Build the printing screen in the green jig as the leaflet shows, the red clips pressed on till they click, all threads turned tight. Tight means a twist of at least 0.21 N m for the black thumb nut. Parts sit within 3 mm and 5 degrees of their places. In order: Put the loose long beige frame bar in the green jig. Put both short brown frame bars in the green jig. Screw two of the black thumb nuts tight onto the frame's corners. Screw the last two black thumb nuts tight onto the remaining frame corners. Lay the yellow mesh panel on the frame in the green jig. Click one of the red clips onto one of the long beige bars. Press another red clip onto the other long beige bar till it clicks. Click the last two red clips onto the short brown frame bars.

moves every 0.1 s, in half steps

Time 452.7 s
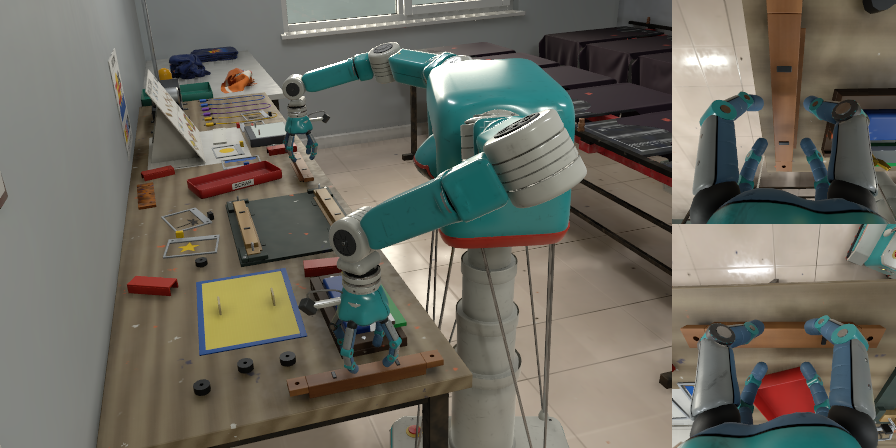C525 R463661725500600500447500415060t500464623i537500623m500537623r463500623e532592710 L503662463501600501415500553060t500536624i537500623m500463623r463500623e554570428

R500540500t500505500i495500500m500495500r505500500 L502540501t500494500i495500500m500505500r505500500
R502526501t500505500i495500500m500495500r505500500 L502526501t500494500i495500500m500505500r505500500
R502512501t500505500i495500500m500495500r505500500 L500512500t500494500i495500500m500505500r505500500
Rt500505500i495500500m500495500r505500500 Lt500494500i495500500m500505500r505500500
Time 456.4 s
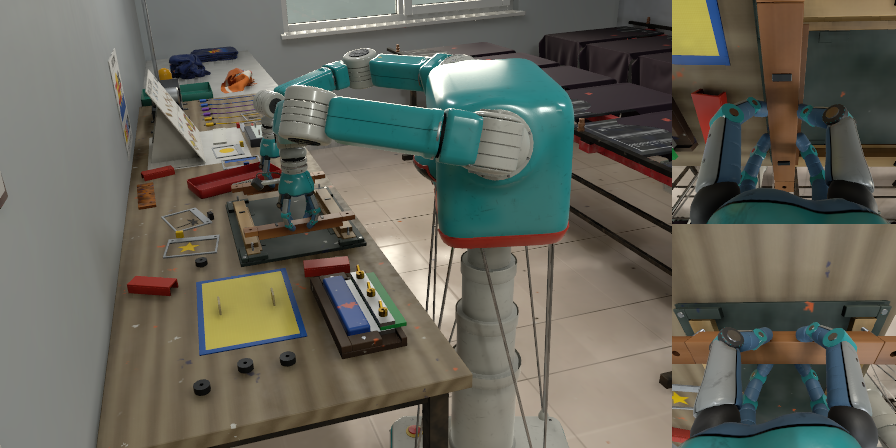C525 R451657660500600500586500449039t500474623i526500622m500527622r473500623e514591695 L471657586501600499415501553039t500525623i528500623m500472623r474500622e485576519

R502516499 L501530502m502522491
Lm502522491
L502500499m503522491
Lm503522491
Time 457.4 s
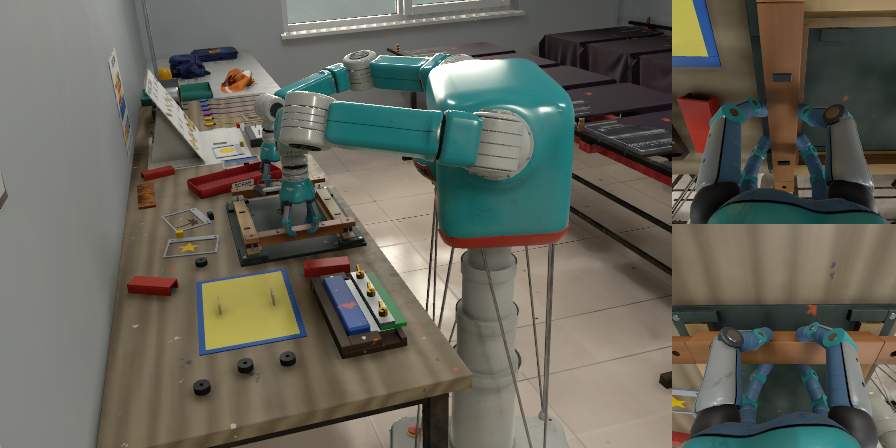C525 R451659661499600500586501448039t500474623i526500622m500527622r473500623e514592695 L471660587500600501415500553039t500525623i528500623m500472623r474500622e484579520

R501508502m499479491 L502506501m503522491
R502508501m499479491 L502508499m503522491
R502508501m499479491 L502508499m503522491
R502508499m499479491 L502508501m503522491
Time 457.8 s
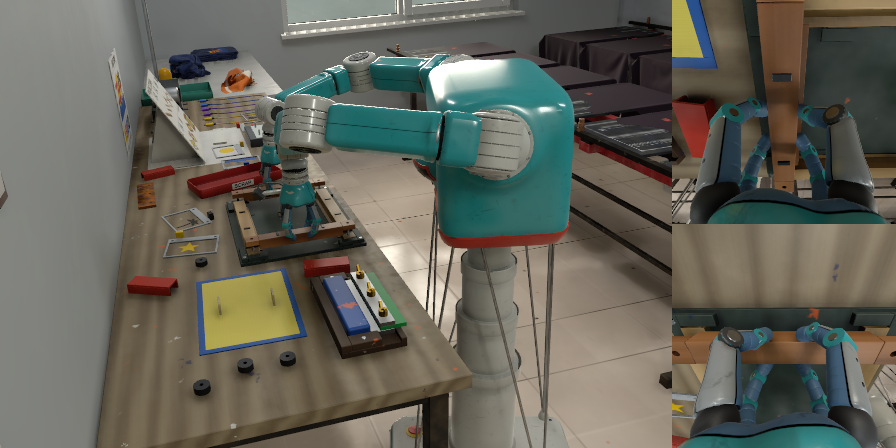C525 R451662661499600501586501448039t500474623i526500622m500527622r473500623e514594695 L471662587500600501415499553039t500525623i528500623m500472623r474500622e484580520

R502508499m499479491 L502508501m503522491
R500508500m498479491r522499490 L502508499m504522491
R500508500m498479491r522499490 L502506499499500502500m504522491
R502508499m498479491r522499490 L502506501m504522491
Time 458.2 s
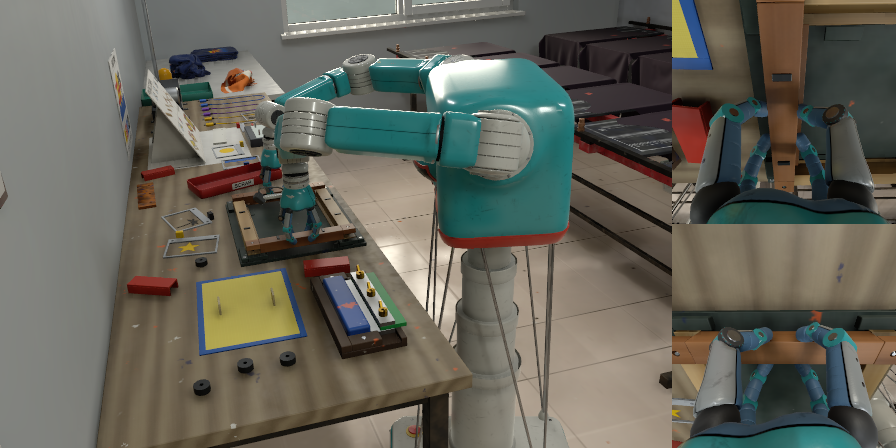C525 R451664661499600501586501448039t500474623i526500622m500527622r473500622e514595695 L471664587500600501415499553039t500525623i528500623m500472623r474500622e484582521

R502508499i480499491m498479491r522499490 L502508501m504522491
R502508501i480499491m498479491r522499490 L500508500m504522491
R502506501i480499491m498479491r522499490 L501506498i476500490m504522491
Ri480499491m498479491r522499490 L502502499m504522491
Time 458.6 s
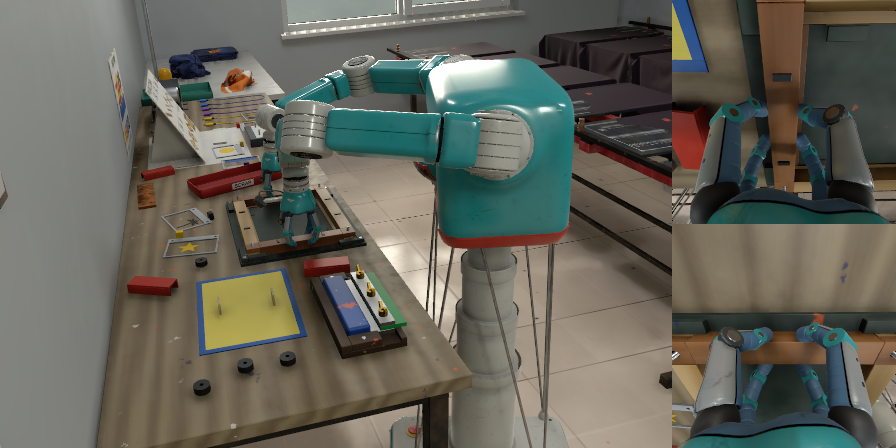C525 R451667661499600501586501448039t500474623i526500622m500527622r473500622e514596694 L471667587499600501415499553039t500525623i528500623m500472623r474500622e484583521

R502500499m498479491r522499490 Lm504522491
Rm498479491r522499490 L502500501m504522491
Rm498479491r522499490 Li477501490m504522490
R502502501t500512495i485499494m499484494r517499493 Lt500487495i482500493m503517494r515500494
R502502501501500498500t500504499i495500499m500494499r506500499 L502502501499500498500t500496498i494500498m501506498r505500498
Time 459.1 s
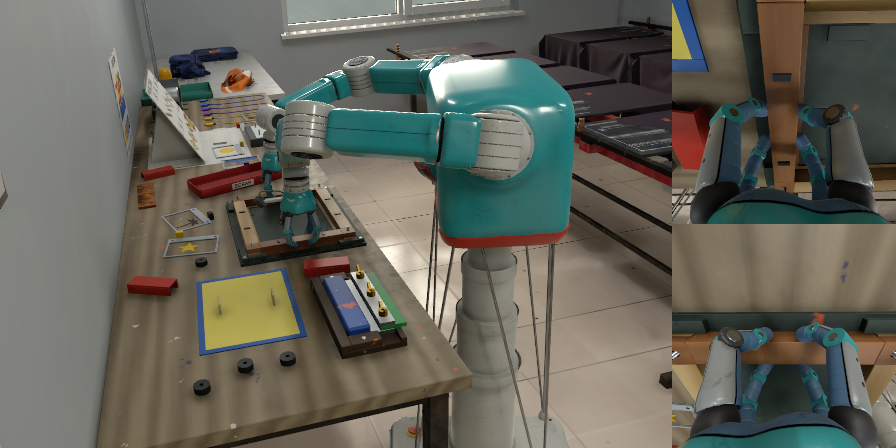C525 R451667661499600501586502448040t500474623i526500622m500527622r473500622e514596694 L471667587499600501415499553039t500525623i528500623m500472623r474500622e484583521

R502502501499500496500t500499500i501500500m500501500r499500500 Lt500501500i501500500m500499500r499500500
R502500501t500498500i502500500m500502500r498500500 L502500501t500502500i502500500m500498500r498500500
R502498501t500497500i503500500m500503500r497500500 L502494501t500503500i503500500m500497500r497500500
R502494501t500496500i504500500m500504500r496500500 L502476501t500504500i503500500m500496500r496500500
